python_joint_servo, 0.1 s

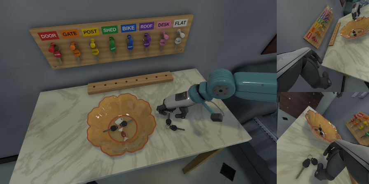R joints 83 69 -95 123 80 -39 -12, 419 -203 37, 0 1 -100, 44 90 1, 18, tips 17 24 107, 17 71 108, 6 43 74. L joints 115 90 -88 110 106 -70 -17, 451 400 238, -1 0 -100, -80 61 1, 20, tips 17 -22 106, 17 -72 108, 6 -44 74. Torso joints 233. Base. Head -13 49. Camera 175 -17 503, 64 -14 -75, -22 -98 0
right.servo_j([1.453, 1.211, -1.650, 2.151, 1.402, -0.683, -0.209])
right.gripper.move(0.018)
right.move_thumb(0.017, 0.024, 0.107)
right.move_index(0.017, 0.071, 0.108)
right.move_middle(0.006, 0.043, 0.074)
left.servo_j([2.005, 1.570, -1.530, 1.917, 1.853, -1.221, -0.299])
left.gripper.move(0.020)
left.move_thumb(0.017, -0.022, 0.106)
left.move_index(0.017, -0.072, 0.108)
left.move_middle(0.006, -0.044, 0.074)
torso.move(0.233)
base.move(0.000, 0.000, 0.000)
head.move(-0.219, 0.854)

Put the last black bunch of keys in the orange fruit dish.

right.servo_j([1.442, 1.208, -1.655, 2.147, 1.389, -0.673, -0.208])
right.move_thumb(0.016, 0.024, 0.107)
right.move_index(0.017, 0.070, 0.108)
right.move_middle(0.006, 0.043, 0.073)
